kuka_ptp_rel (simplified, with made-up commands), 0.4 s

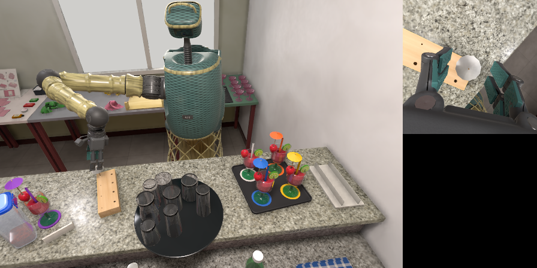R joints 129 70 59 131 -95 -94 111, 578 -377 1234, 20 -28 -94, -80 -60 1, 70. Torso joints 808. Base. Camera 1267 190 1954, -79 -8 -61, -9 100 -2

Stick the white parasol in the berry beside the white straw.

PTP_REL {A1 -3.26, A2 0.62, A3 -0.72, A4 0.91, A5 -3.40, A6 1.85, A7 1.18}
